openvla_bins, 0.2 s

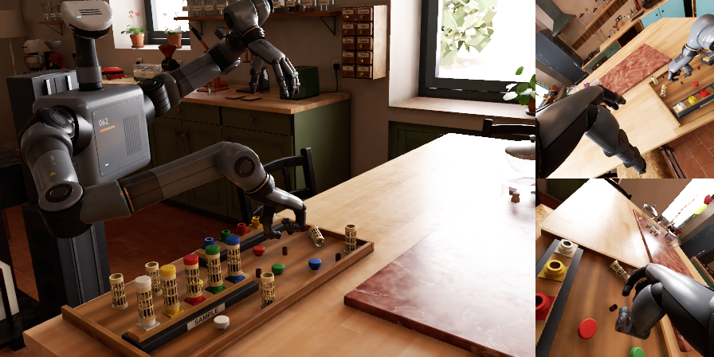R 39 132 1225, 5 95 30, 92 -16 36, 9, tips 17 28 108, 25 64 109, 6 44 75, -13 41 67. L 6 -234 1459, 5 95 30, -80 -14 58, 96, tips 17 13 122, 29 -106 123, 6 -107 125, -18 -107 121. Camera 549, -4 -95 -30

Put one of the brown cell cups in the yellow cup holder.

129 140 132 128 128 128 24 128 128 128 128 128 128 128 128 128 128 128 128 128 128 128 128 128 128 255 128 128 128 128 128 128 128 128 128 128 128 128
